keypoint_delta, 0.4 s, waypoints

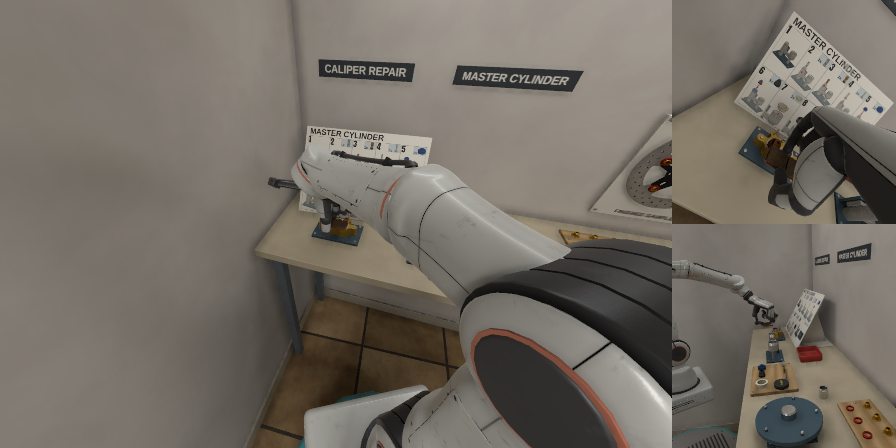R -10 478 563, 1 100 4, 29 -4 95, 17, tips 24 39 155, 25 90 157, 9 64 89, -15 61 79, -31 59 73. Camera 561, 0 65 76, 100 0 0

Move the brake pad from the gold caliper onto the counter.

R489539449505500513495502484t501512496i502488495m500499500r500501500l501500500
